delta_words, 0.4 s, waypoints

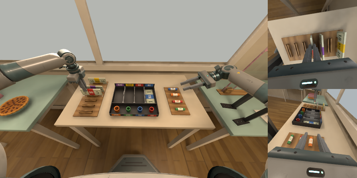R 365 465 464, -87 50 1, 1 0 100, 44. L -370 498 464, 0 100 0, 1 0 100, 7. Base. Head 0 47. Camera 586, 0 73 68, 100 0 0

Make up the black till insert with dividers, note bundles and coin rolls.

R right 0 L right 37 up 73 near 6 tipnear 4 ccw 15 tipright 4 close 7 B500500500
